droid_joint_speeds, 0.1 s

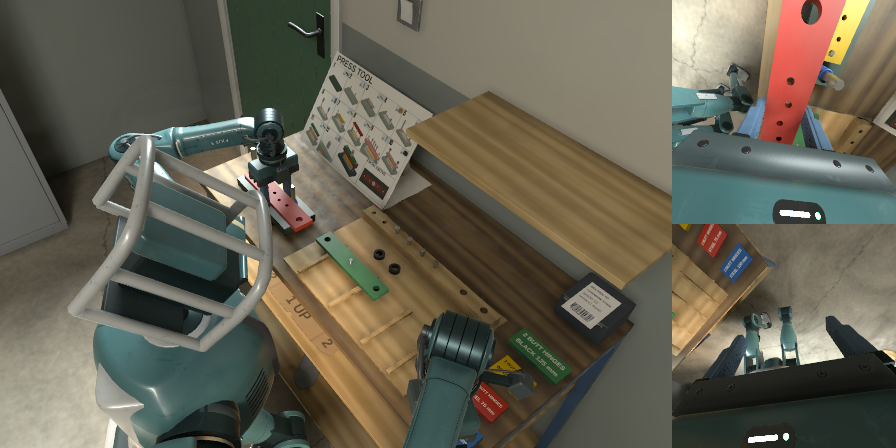R joints 140 43 -108 105 -51 98 -121, 375 -181 337, 0 0 -100, 0 -100 0, 110. L joints 86 124 -76 124 -82 98 -61, 189 510 162, 0 -1 -100, 89 46 0, 48. Torso joints 337. Base. Camera 194 -481 1055, 10 70 -71, 99 -14 0

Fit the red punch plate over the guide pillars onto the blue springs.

[-0.01, 0.00, 0.00, 0.00, -0.01, 0.00, -0.01, 0.00, -0.06, -0.01, 0.05, -0.61, -0.07, 0.07, -0.60, 0.68, 0.001, 0.000, 0.000, 0.00]
